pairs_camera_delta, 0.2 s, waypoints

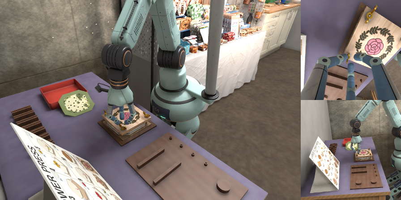R -108 75 747, -2 84 55, 79 -32 52, 20, tips 0 -18 146, 15 8 146, -16 9 147. Base. Camera 560, 1 -84 -54

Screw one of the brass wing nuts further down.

position x=-1 y=+10 z=+5 rotation rx=+0.1 ry=-4.2 rz=-2.7 thumb thumb_x=+0 thumb_y=+0 thumb_z=+0 index index_x=+0 index_y=+0 index_z=+0 middle middle_x=+0 middle_y=+0 middle_z=-1
